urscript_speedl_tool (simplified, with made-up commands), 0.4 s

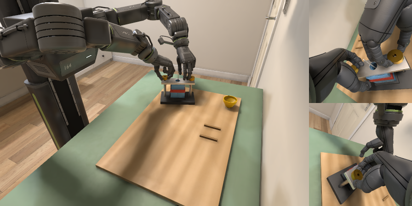R 29 357 712, 9 99 5, 94 -10 33, 18, tips 12 25 103, 20 57 105, 5 54 104, -9 36 47, -18 35 43. L 109 357 727, 1 100 0, -33 0 94, 41, tips 13 -14 104, 20 -66 105, 6 -69 106, -9 -34 56, -18 -33 50. Base. Camera 1261, -2 57 82, 100 4 0

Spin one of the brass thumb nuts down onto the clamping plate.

right: speedl(in_tool([0.001, 0.001, 0.000, 0.00, 0.00, 0.00]), a=5)
right: rq_move(246)
right: set_thumb([0.000, 0.000, 0.000])
right: set_index([0.000, 0.000, 0.000])
right: set_middle([0.000, 0.000, 0.000])
right: set_ring([0.000, 0.000, 0.000])
right: set_little([0.000, 0.000, 0.000])
left: speedl(in_tool([-0.083, 0.002, 0.001, 0.00, 0.00, 0.00]), a=5)
left: rq_move(141)
left: set_thumb([0.000, 0.000, 0.000])
left: set_index([0.000, 0.000, 0.000])
left: set_middle([0.000, 0.007, -0.001])
left: set_ring([0.000, 0.000, 0.000])
left: set_little([0.000, 0.000, 0.000])
set_base([-0.001, -0.001, 0.001])
